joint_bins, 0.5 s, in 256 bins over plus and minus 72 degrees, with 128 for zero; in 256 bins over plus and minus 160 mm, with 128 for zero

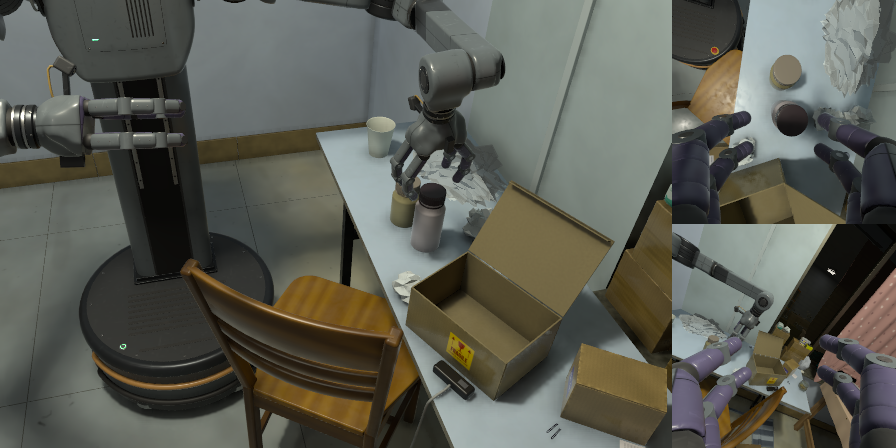R joints 37 28 -23 115 103 -61 20, 612 76 478, 6 100 -7, 84 -1 54, 98, tips 22 -63 176, 22 55 176, -22 55 176, -22 -55 176. L joints -6 80 9 93 -107 105 101, 466 564 202, -20 12 -97, -16 98 15, 84, tips 22 51 176, 22 -51 176, -22 -51 176, -22 51 176. Torso joints 640. Camera 1411 88 957, -73 21 -65, 26 97 3

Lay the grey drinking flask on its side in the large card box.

126 125 123 132 117 136 117 110 128 141 128 128 118 128 128 118 128 128 137 128 167 120 96 124 115 144 116 142 128 128 128 128 128 128 128 128 128 128 128 128 128
